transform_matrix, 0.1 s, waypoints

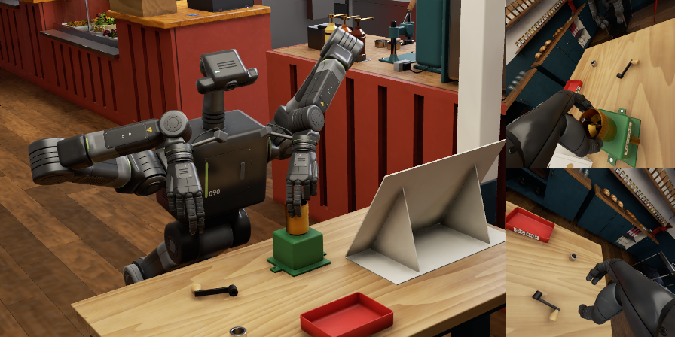R 434 -280 1043, 0 0 -100, 93 -37 0, 47, tips 15 16 124, 24 78 126, 7 78 126, -10 40 66, -21 39 60. L 414 20 993, 0 0 -100, -72 70 0, 51, tips 12 -13 124, 23 -80 125, 6 -78 125, -10 -43 56, -22 -41 51. Base. Camera 1903 -1038 1736, -80 50 -33, 55 84 -6
right matrix: 0.373 0.928 0.000 0.434 0.928 -0.373 -0.003 -0.280 -0.003 0.001 -1.000 1.043; gripper: 0.047; thumb: 0.015 0.016 0.124; index: 0.024 0.078 0.126; middle: 0.007 0.078 0.126; ring: -0.010 0.040 0.066; little: -0.021 0.039 0.060
left matrix: -0.699 -0.715 -0.004 0.414 -0.715 0.699 -0.002 0.020 0.004 0.001 -1.000 0.993; gripper: 0.051; thumb: 0.012 -0.013 0.124; index: 0.023 -0.080 0.125; middle: 0.006 -0.078 0.125; ring: -0.010 -0.043 0.056; little: -0.022 -0.041 0.051
base: 0.000 0.000 0.000

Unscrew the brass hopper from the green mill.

right matrix: 0.373 0.928 0.001 0.433 0.928 -0.373 -0.002 -0.281 -0.002 0.002 -1.000 1.044; thumb: 0.015 0.015 0.124
left matrix: -0.304 -0.953 -0.001 0.412 -0.953 0.304 -0.001 0.017 0.001 0.001 -1.000 0.993; gripper: 0.037; thumb: 0.020 -0.033 0.121; index: 0.022 -0.071 0.125; middle: 0.006 -0.069 0.123; ring: -0.011 -0.043 0.056; little: -0.021 -0.041 0.051
base: -0.001 0.000 0.000
